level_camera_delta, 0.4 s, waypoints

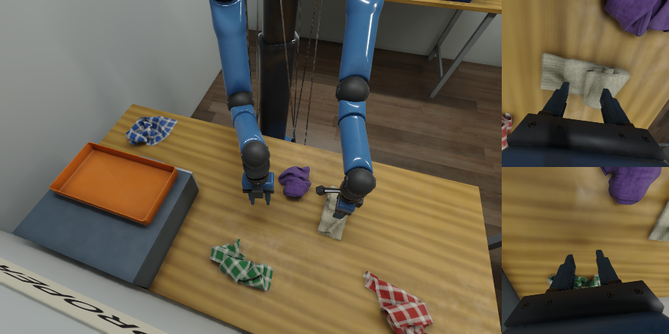R 2 757 352, 5 99 -13, 100 -6 -7, 40. L 279 815 346, 4 99 10, 34 -11 93, 59. Base. Camera 885, -3 84 54, 100 4 0

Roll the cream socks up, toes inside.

R501500501 L505482513489500504496 B500500500
